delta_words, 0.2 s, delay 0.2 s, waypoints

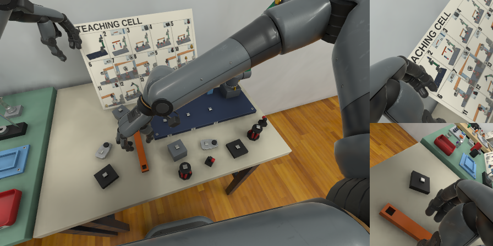R -144 466 259, 0 100 0, -93 0 -36, 39, tips 17 19 124, 26 74 125, 6 75 125, -13 40 67. L -336 270 454, 0 100 0, -18 0 -98, 45, tips 17 -16 123, 26 -78 124, 6 -77 125, -13 -40 66. Base. Head -11 54. Camera 523, 0 81 58, 100 0 0

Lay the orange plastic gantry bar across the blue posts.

R left 5 down 37 near 3 tipaway 0 close 1t500500499i500500500m500500500r500500500 L near 1 close 1t501499500i500500500m500500499r500500500 B500500500
